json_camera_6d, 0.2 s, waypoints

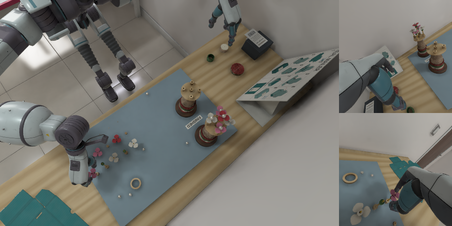R -325 247 805, -4 35 94, -17 92 -35, 19, tips 22 30 154, 23 84 155, 9 54 86. L 222 -342 834, -4 34 94, -62 -75 25, 68, tips 22 2 154, 21 -118 155, 9 -54 92. Base. Camera 949, 4 -34 -94
{"right": {"position": [-0.325, 0.247, 0.805], "rotation": [0.984, 0.174, -0.026, -0.172, 0.921, -0.348], "gripper": 0.019, "thumb": [0.022, 0.030, 0.154], "index": [0.023, 0.084, 0.155], "middle": [0.009, 0.054, 0.086]}, "left": {"position": [0.222, -0.342, 0.834], "rotation": [-0.786, 0.569, -0.243, -0.617, -0.747, 0.246], "gripper": 0.068, "thumb": [0.022, 0.002, 0.154], "index": [0.021, -0.118, 0.155], "middle": [0.009, -0.054, 0.092]}, "base": [0.000, 0.000, 0.000]}

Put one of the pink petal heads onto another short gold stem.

{"right": {"position": [-0.325, 0.249, 0.815], "rotation": [0.984, 0.174, -0.026, -0.172, 0.921, -0.349], "gripper": 0.004, "thumb": [0.022, 0.033, 0.153], "index": [0.022, 0.081, 0.154], "middle": [0.009, 0.054, 0.085]}, "left": {"position": [0.222, -0.342, 0.834], "rotation": [-0.787, 0.568, -0.242, -0.616, -0.750, 0.243], "gripper": 0.068, "thumb": [0.022, 0.002, 0.154], "index": [0.021, -0.118, 0.155], "middle": [0.009, -0.054, 0.093]}, "base": [0.000, 0.000, 0.000]}
